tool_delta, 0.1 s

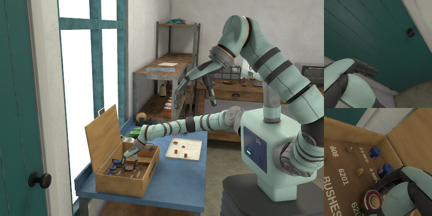R -144 695 1277, 0 100 0, -96 0 -27, 34, tips 13 15 104, 18 61 105, 3 62 105. L 91 190 694, 0 100 0, 98 0 19, 81, tips 13 10 103, 18 -89 104, 3 -90 105. Base. Camera 758, 1 28 96, 100 -3 0

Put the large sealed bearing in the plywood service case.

R500500502500500500502t500499500i500502500m500502500 L500500500500500500500 B500500500
